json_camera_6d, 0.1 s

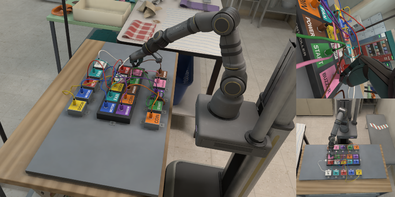R -67 -169 1283, -14 50 86, -99 1 -17, 0, tips 11 32 104, 13 46 106, 6 36 55. Base. Camera 780, 9 -77 -63
{"arm": {"position": [-0.067, -0.169, 1.283], "rotation": [0.092, 0.868, -0.488, -0.986, 0.012, -0.166], "gripper": 0.000, "thumb": [0.011, 0.032, 0.104], "index": [0.013, 0.046, 0.106], "middle": [0.006, 0.036, 0.055]}, "base": [0.000, 0.000, 0.000]}

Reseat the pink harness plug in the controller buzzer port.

{"arm": {"position": [-0.068, -0.167, 1.285], "rotation": [0.098, 0.864, -0.494, -0.987, 0.020, -0.160], "gripper": 0.000, "thumb": [0.013, 0.043, 0.101], "index": [0.016, 0.031, 0.101], "middle": [0.006, 0.036, 0.054]}, "base": [0.000, 0.000, 0.000]}
